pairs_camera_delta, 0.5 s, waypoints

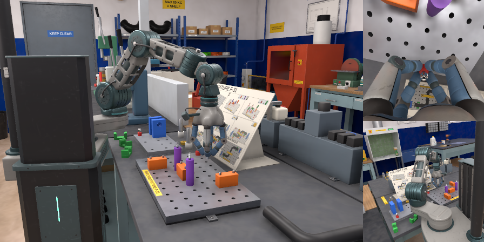R 92 103 1033, 0 98 22, 20 -22 95, 14, tips 0 -16 156, 17 0 157, 0 17 157, -16 0 157. Base. Camera 401, -1 -98 -22

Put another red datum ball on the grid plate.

position x=+9 y=+18 z=-5 rotation rx=-0.2 ry=+0.1 rz=-0.5 grip=-14 thumb thumb_x=+0 thumb_y=+12 thumb_z=-7 index index_x=-21 index_y=+0 index_z=-12 middle middle_x=+0 middle_y=-21 middle_z=-12 ring ring_x=+21 ring_y=+0 ring_z=-12 | base forward=+0 left=+0 turn_left=+0.0
